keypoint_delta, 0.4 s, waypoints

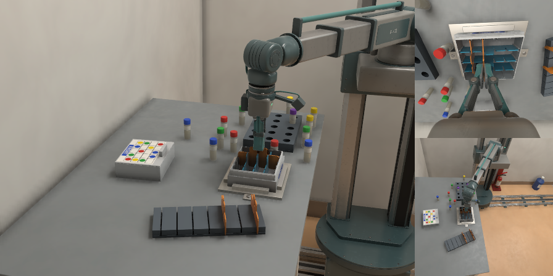R 129 542 1153, 0 100 0, -27 0 -96, 1. Base. Camera 635, 0 41 91, 100 0 0

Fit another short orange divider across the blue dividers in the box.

R500509500504500514496500486
